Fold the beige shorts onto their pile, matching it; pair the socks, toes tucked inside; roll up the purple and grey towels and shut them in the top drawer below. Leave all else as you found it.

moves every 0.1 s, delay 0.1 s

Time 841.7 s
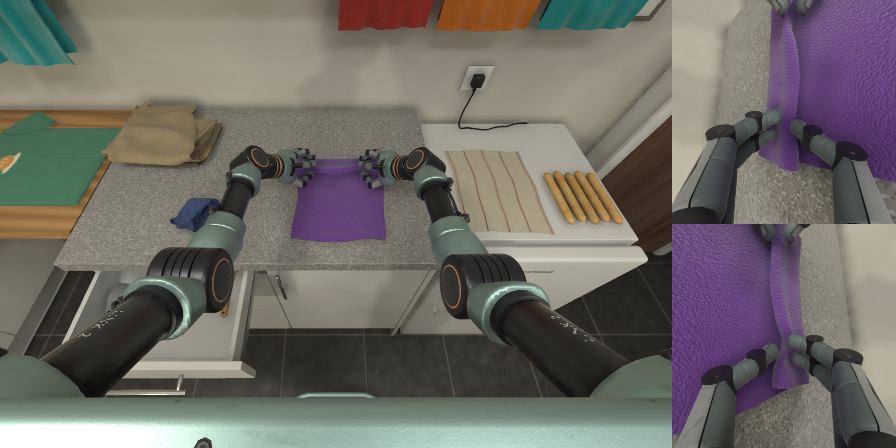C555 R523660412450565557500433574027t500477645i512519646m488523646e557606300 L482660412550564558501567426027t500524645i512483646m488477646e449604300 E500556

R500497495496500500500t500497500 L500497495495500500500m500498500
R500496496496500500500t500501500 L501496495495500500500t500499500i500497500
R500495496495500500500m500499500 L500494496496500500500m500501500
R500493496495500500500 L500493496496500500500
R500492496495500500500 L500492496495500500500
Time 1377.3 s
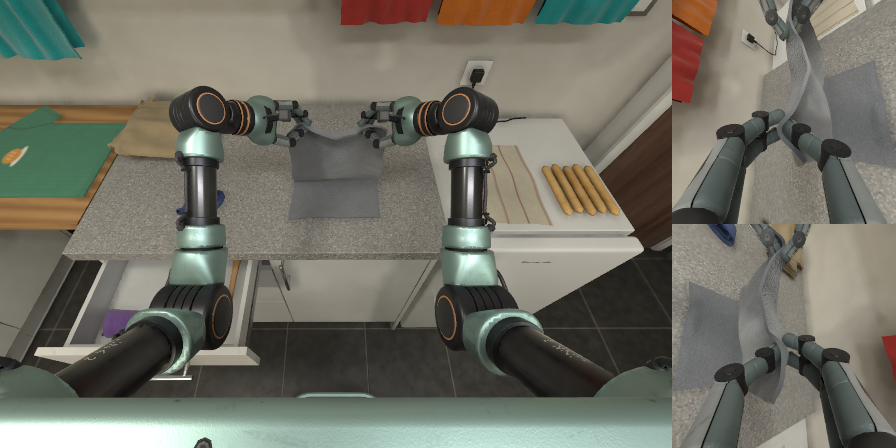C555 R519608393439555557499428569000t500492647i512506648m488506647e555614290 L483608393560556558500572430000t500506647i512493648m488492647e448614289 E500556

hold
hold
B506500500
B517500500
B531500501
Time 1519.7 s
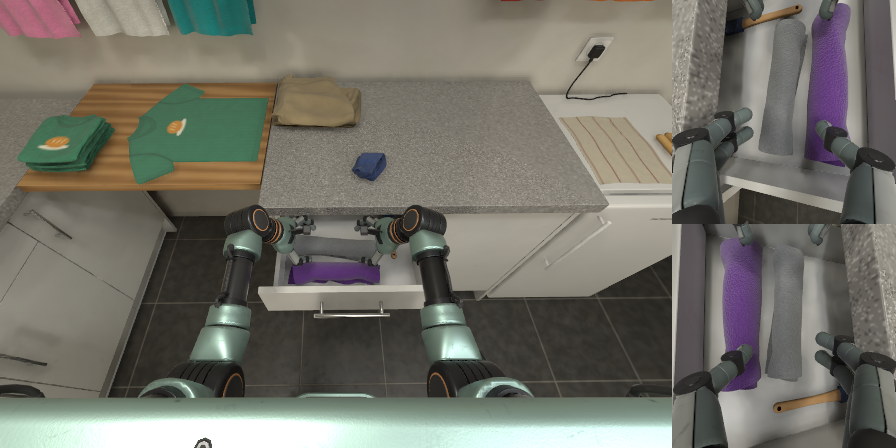C555 R520679360452583528498467595068t500457646i512542646m488542647e551626264 L483679360546584530501533405069t500544645i512458647m488458646e454626263 E500556

R504481489504500501500t500505500i500495500m500495500 L497485490
R506479485504500500500t500505500i500495500m500495500 L496482488502500500500
R508479482505500499500t500505500i500495500m500495500 L496480488502500500500
R508481480505500499500t500505500i500495500m500495500 L495481489502500500500
R509484478505501498500t500505500i500495500m500495500 L495482492502500501500
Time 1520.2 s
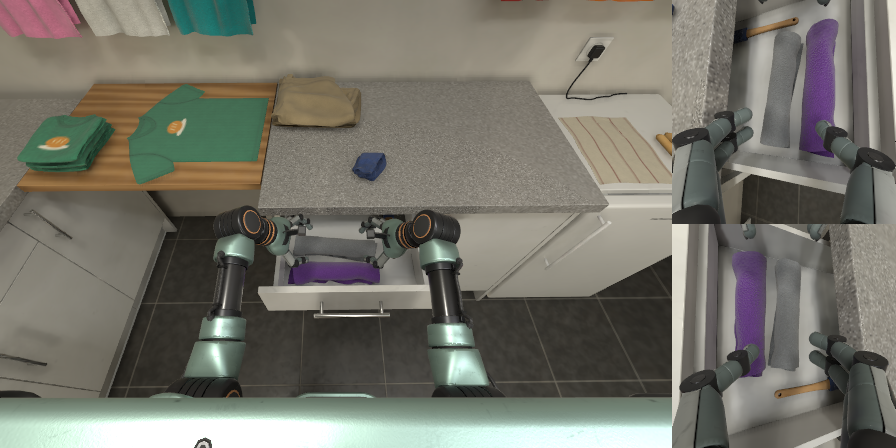C555 R523669353452581534498460592052t500465646i512534647m488535647e552628253 L481670355546583532501536407069t500544646i512458647m488458646e454628257 E500556

R511486478506502497500t500505500i500495500m500495500 L495483493502500501500
R513489477505502497500t500505500i500495500m500495500 L496484494502500501500
R513491477505502497500t500505500i500495500m500494500 L495486493
R514492476505502496500t500505500i500495500m500494500 L495487494502500501500
R514493476505503495500t500505500i500495500m500494500 L495487495502499501500
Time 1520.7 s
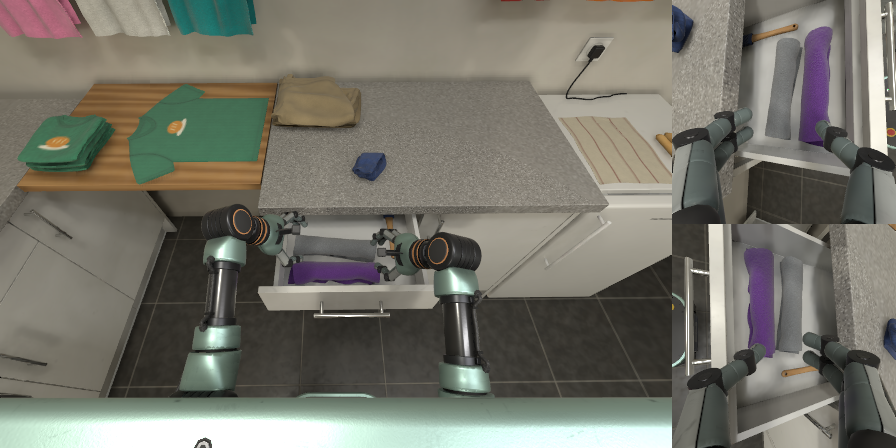C555 R530664342458580544499451587037t500472646i512527647m488527647e552629237 L478663352544583535501539408069t500544646i512458647m488458646e454628253 E500556

R514495475504503495500t500505500i500495500m500494500 L495487495502499501500
R513497476504503495500t500505500i500495500m500494500 L495487494502499501500
R513500476505503495500t500505500i500495500m500494500 L495487494502500502500
R513502475505503496500t500505500i500495500m500494500 L495487494501500502500
R514504475505502497500t500505500i500495500m500494500 L495487495501499502500
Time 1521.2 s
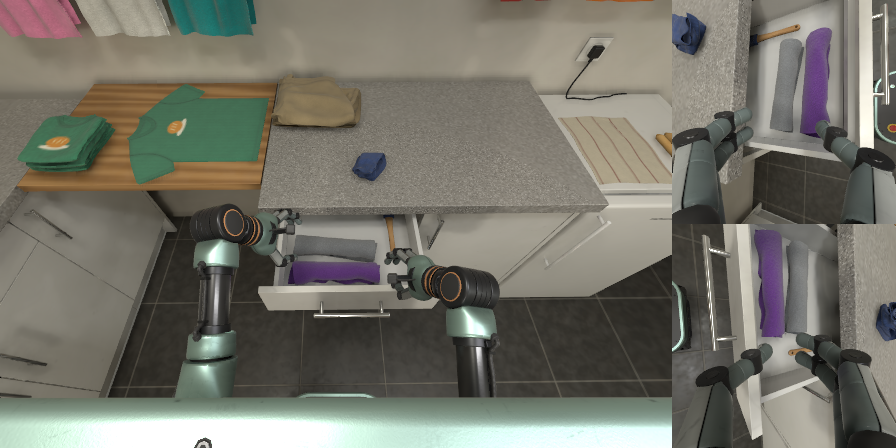C555 R539663328468579553499444583020t500481646i512519647m488517647e553626220 L475656350541583538501542409069t500544646i512458647m488458646e454629251 E500556

R513506476504502497500t500505500i500495500m500494500 L495488495502499501500
R513508476504502498500t500505500i500495500m500494500 L495488495502499501500
R513509476505502498500t500505500i500495500m500494500 L494488495502499502500
R513512478505502497500t500505500i500495500m500494500 L494487494502499502500
R512515480506502497500t500505500i500495500m500494500 L494486494502499502500
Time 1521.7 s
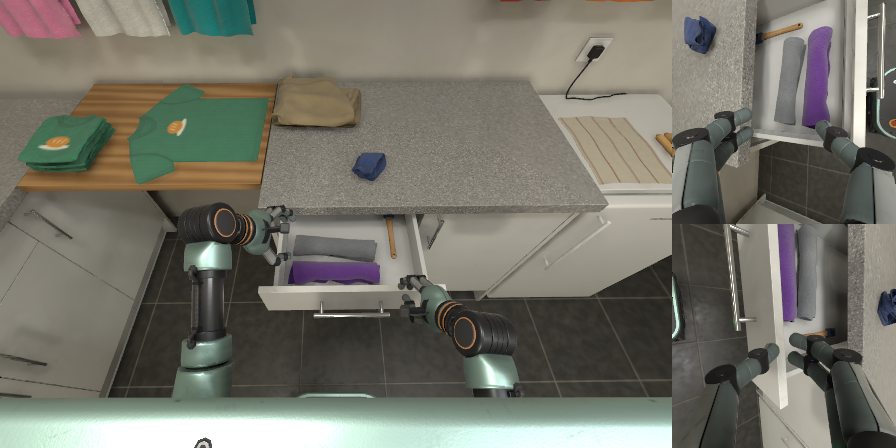C555 R545668318473576560499438578006t500488646i512512647m488510647e560619204 L472650348539582542501545411069t500544646i512458647m488458646e454629249 E500556

R510519484506501498500t500505500i500494500m500494500 L493486494502499502500
R509523487505501499500t500505500i500494500m500496499 L493487494502499502500
R508525491505501499500t500502500i500497500m500498499 L493489495
R507525493505501499500t500508496i500494497m500493497 L494490496501500501500
R505526495504501499500t500517490i500487493m500486493 L494490496502500501500
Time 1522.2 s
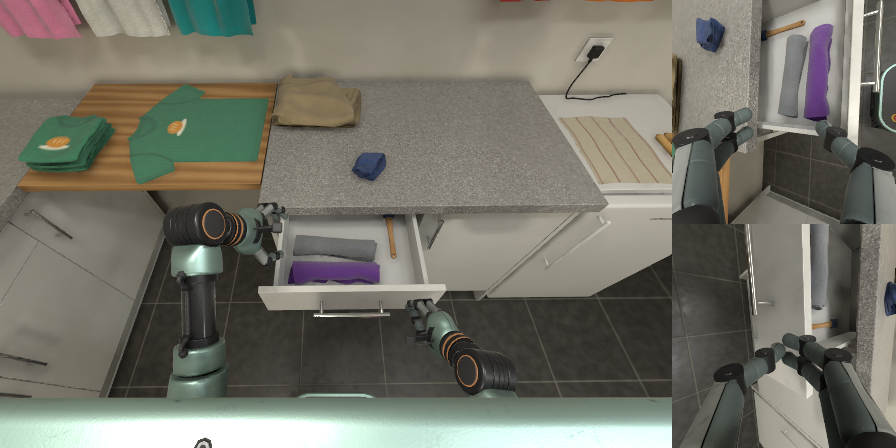C555 R550679312476570567499431572000t500494645i512506646m488504646e565615197 L469644345536582545501547412069t500544646i512458647m488458646e452629248 E500556

R503527496504502498500t500526483i500480488m500479488 L494491495
R502527499504502498500t500520488i500485492m500484491 L495491496501499501500
R502526501504502499500t500512494i500491496m500489495 L495491497
R502526506504501499500t500504498i500497499m500495498 L495492497501500501500
R501524508504501498500t500498500i500502501m500501500 L496494497501500501500
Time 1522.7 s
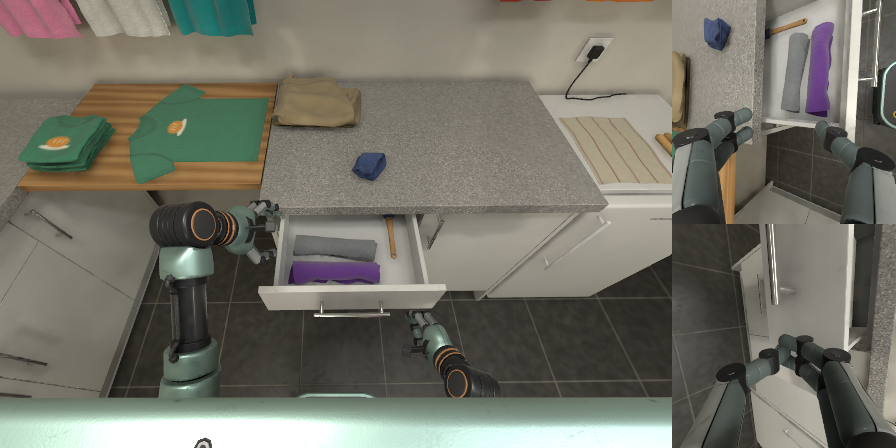C555 R551694313479565573499426567000t500498643i512503645m488502646e564617200 L466640344534582547501549413069t500544646i512458647m488458646e450630247 E500556

R500519509503501499500t500497500i500503501m500501500 L497496498
R500513506502501499500t500498500m500501500 L498497498501500500500
R500506503 L498498499
hold
L500499499
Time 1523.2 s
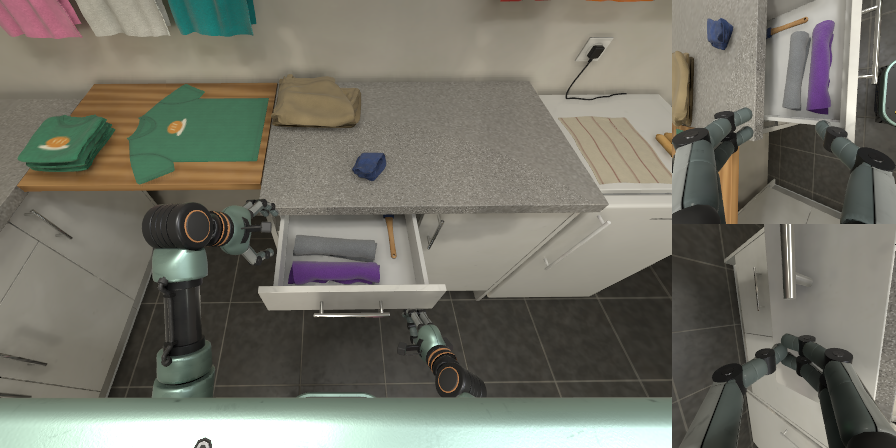C555 R552700316481563575499423564000t500495643i512505646m488503646e563620205 L465639343534581547501550413069t500544646i512458647m488458646e448630246 E500556

Ri500499500
hold
hold
R499500500
hold
hold
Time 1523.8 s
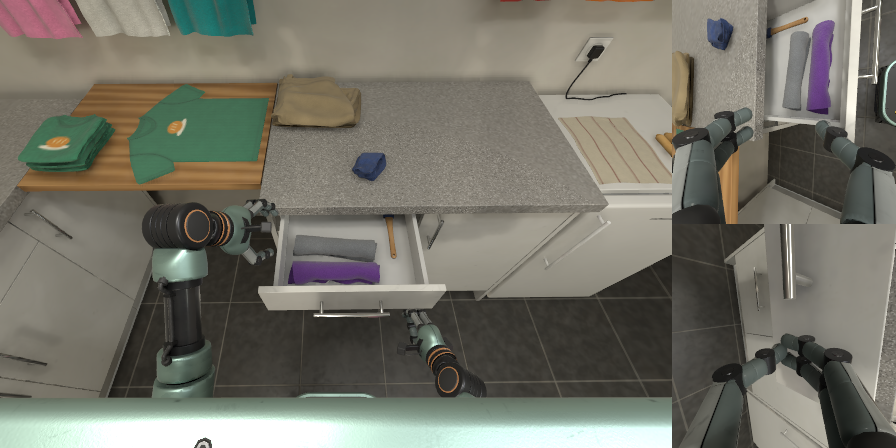C555 R551700316481563575499424564000t500495643i512505646m488503646e563620205 L465639343534581547501550413069t500544645i512458647m488458646e449630246 E500556

hold
R500500504
R500500509501500500500
R500500510
R500500508501500500500
R500499507
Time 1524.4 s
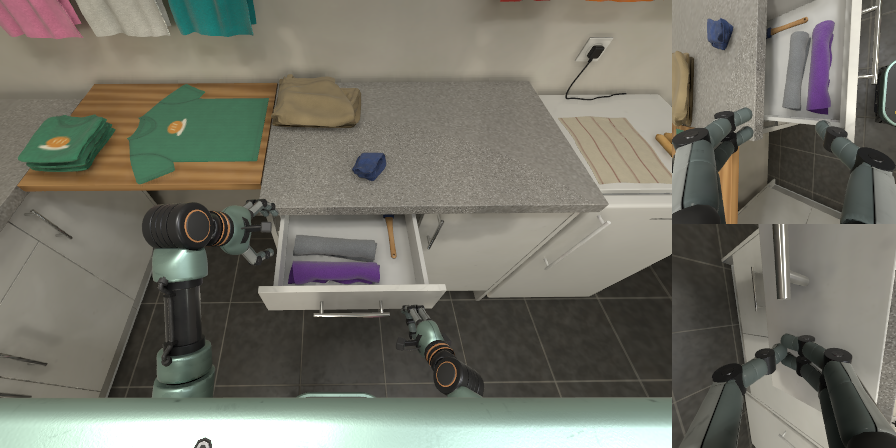C555 R551700319481563576499423564000t500495643i512505646m488503646e563622208 L465639343534581547501550413069t500544646i512458647m488458646e449630246 E500556

R500499506501500500500
R500499505
R500500505
R500500506
R500500507501500500500
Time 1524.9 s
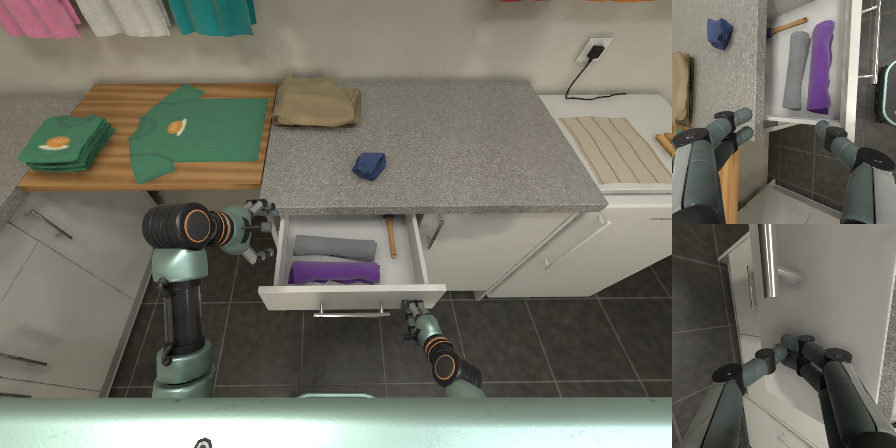C555 R551700323481562576499422563000t500495643i512505646m488502646e563623210 L465639343534581547501550413069t500544646i512458647m488458646e449630246 E500556

R500499511
R500499513501500500500
R500500515501500500500
R500500515
R500499516501500501500
